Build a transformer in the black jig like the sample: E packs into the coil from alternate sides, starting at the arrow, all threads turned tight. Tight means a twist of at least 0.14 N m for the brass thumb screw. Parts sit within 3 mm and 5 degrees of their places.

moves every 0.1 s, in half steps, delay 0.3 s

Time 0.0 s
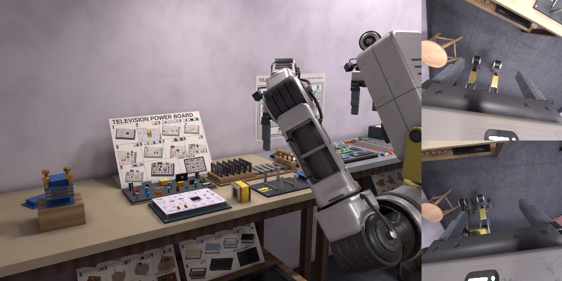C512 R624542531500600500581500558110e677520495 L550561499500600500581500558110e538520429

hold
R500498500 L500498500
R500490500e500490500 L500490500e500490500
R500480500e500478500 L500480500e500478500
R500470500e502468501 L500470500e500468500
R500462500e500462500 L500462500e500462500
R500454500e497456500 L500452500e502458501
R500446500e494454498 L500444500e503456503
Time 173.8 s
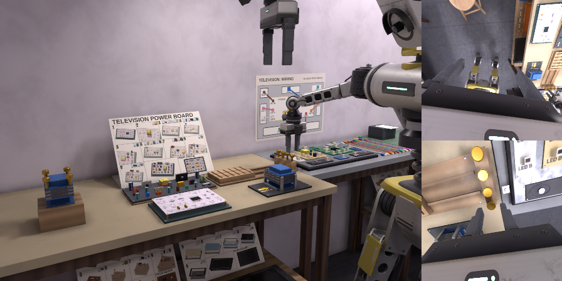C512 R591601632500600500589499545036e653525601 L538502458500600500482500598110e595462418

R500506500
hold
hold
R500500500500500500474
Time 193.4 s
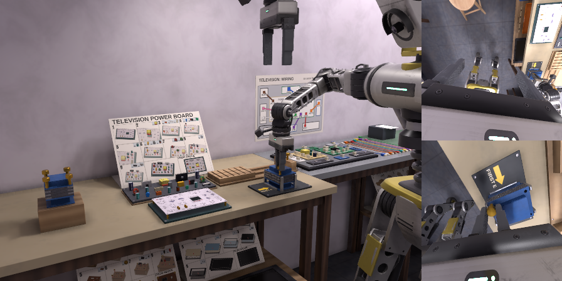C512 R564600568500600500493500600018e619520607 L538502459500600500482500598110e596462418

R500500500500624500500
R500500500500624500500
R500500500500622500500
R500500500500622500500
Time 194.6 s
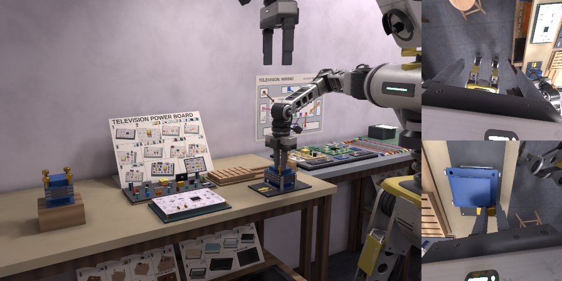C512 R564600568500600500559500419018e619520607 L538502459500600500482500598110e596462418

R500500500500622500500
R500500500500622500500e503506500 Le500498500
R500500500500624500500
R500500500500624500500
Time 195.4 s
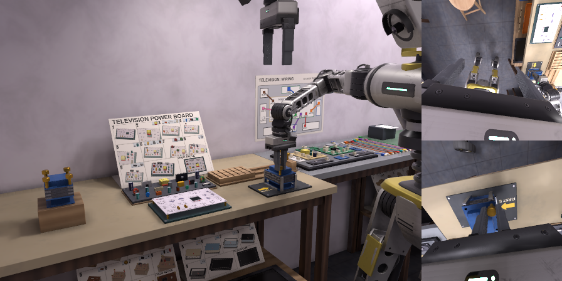C512 R564600568500600500404500472018e620521607 L538502459500600500482500598110e596462418

R500498500500596500500
R500498500500548500500
R500498500500514500500
hold
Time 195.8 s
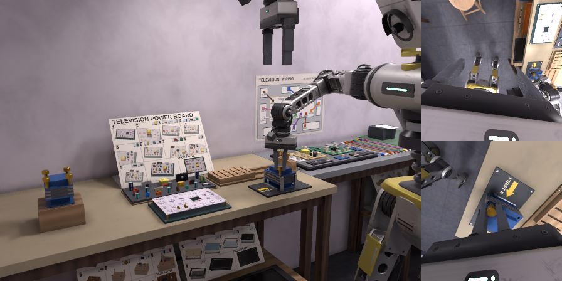C512 R564600568500600500412500548018e620522607 L538502459500600500482500598110e596462418

hold
R500498500500500500510
hold
hold
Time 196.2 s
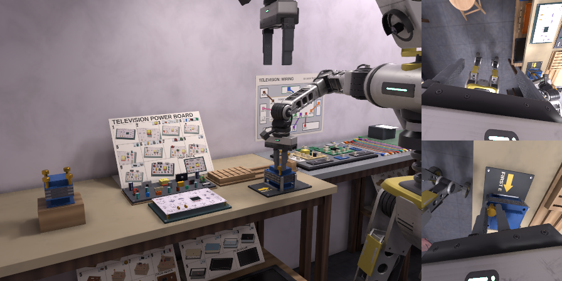C512 R564600568500600500425500566018e620521607 L538502459500600500482500598110e596462418

hold
R500502500500472500500e504506498
R500502500500424500500
R500500500500390500500
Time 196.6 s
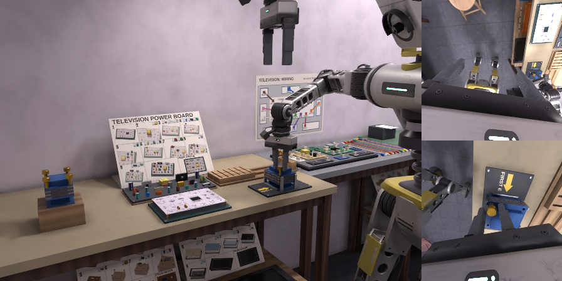C512 R564600568500600500425500566028e620521607 L538502459500600500482500598110e596462418

R500500500500380500500
R500500500500378500500
R500500500500376500500e498500499
R500500500500376500500
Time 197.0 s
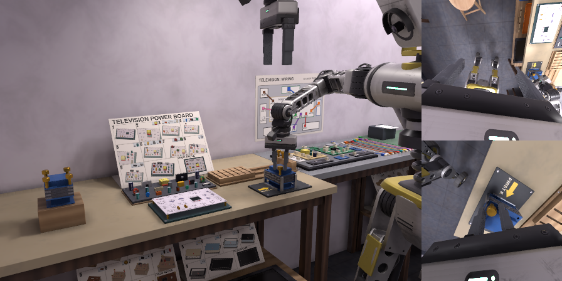C512 R564600568500600500403500526028e620522607 L538502459500600500482500598110e596461418

R500500500500376500500
R500500500500376500500e501502498
R500500500500376500500
R500500500502376501500
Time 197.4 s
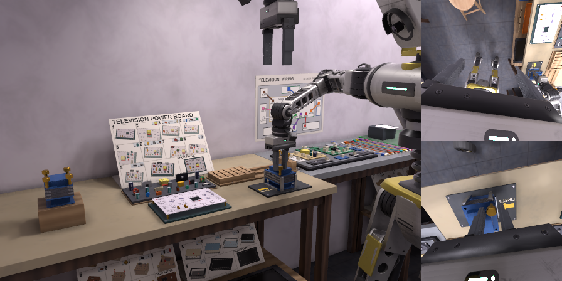C512 R564600568500600500427500432028e619521607 L538502459500600500482500598110e596461418

R501500498500376500500
R500500500500376500500
R500500500500378500500e501500498
R500500500500378500500
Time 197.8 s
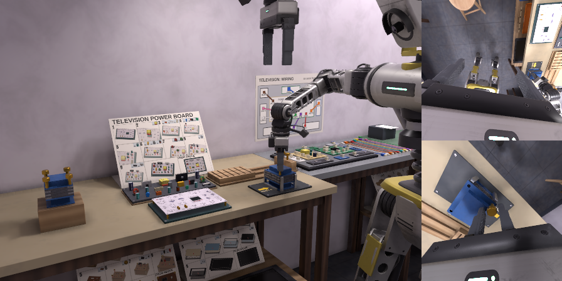C512 R564600568500600500497500400028e619521607 L538502459500600500482500598110e596461418

R500500500500376500500
R500500500500376500500
R500500500500376500500e501502498
R500500500500376500500
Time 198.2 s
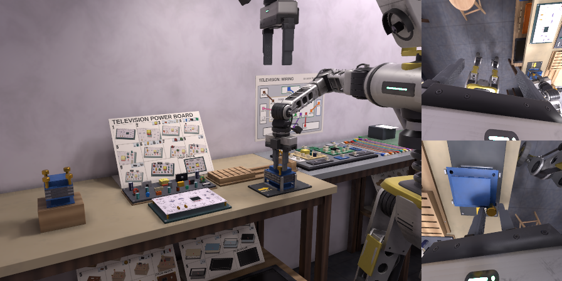C512 R564600568500600500576500435028e619520607 L538502459500600500482500598110e596461418

R500500500501376498500
R500500500501376498500
R500500500500378500500
R500500500500378500500e503504500 Le500498500
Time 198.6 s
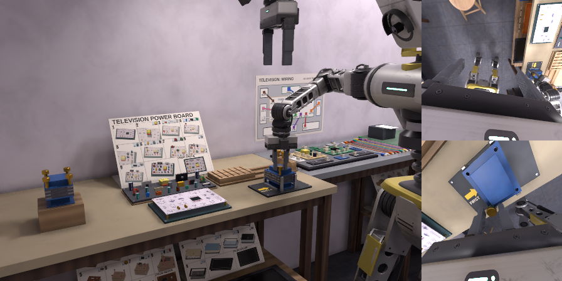C512 R564600568500600500598500520028e619520607 L538503458500600500482500598110e596462418

R500500500500376500500
R499500502500376500500
R502502501501376498500
R500500500501404498500
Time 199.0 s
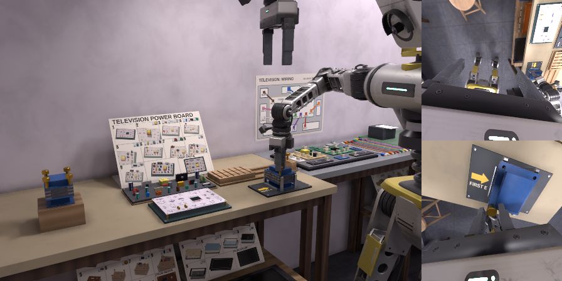C512 R564600568500600500546500589028e619520607 L538502459500600500482500598110e596462418

R498500499500452500500
R500500500500486500500
hold
hold
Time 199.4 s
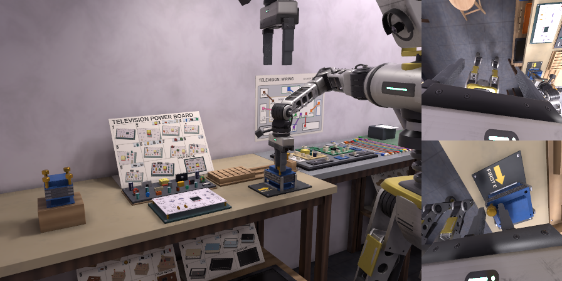C512 R564600568500600501465500594028e618519607 L538502459500600500482500598110e596462418

R500500500500502500482
hold
hold
hold
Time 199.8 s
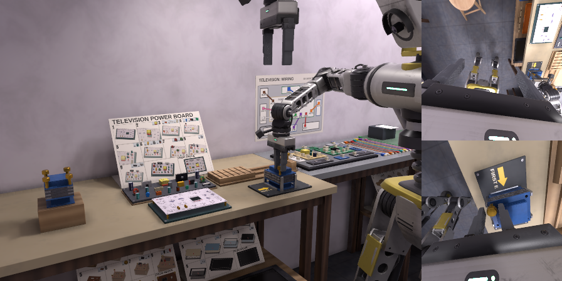C512 R564600568500600500459500591028e618519607 L538502459500600500482500598110e596462418

R500500500500526500500
R500500500500574500500e501504498
R500500500500610500500
R500500500500622500500
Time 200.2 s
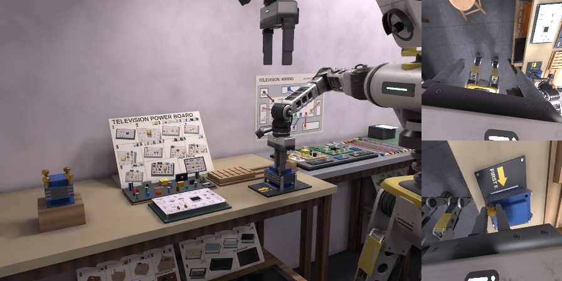C512 R564600568500600500461499592018e618519607 L538502459500600500482500598110e596462418

R500500500499624502500
R500500500499624502500e504506501 Le500498500
R500500500500624500500
R500500500500624500500
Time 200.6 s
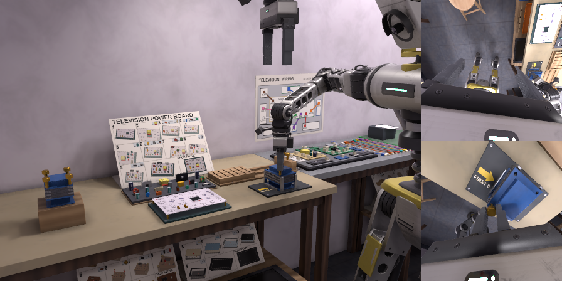C512 R564600568500600500537500593018e618519607 L538502459500600500482500598110e596462418

R500500500500622500500
R500500500500622500500
R500500500500624500500e504506501 Le500498500
R500500500502624501500
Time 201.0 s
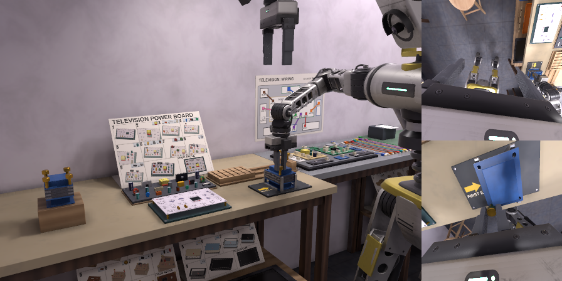C512 R564600568500600500598500518018e619520607 L538502459500600500482500598110e596462418

R500500500502624501500
R500500500502624501500
R500500500500624500500
R500500500500624500500e504506498
